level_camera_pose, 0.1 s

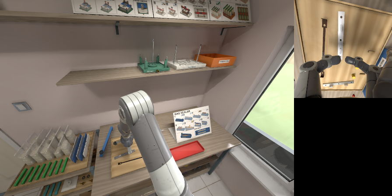R -158 807 489, -3 100 8, -38 -8 92, 11, tips 0 -18 158, 30 124 157, 0 16 160, -30 125 157. Base. Camera 886, 0 53 85, 100 0 0
R460702372497600508462492592011t500500500i500500500m500500500r500500500 B500500500

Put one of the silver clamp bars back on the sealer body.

R460708371497600508461492592011r500501500
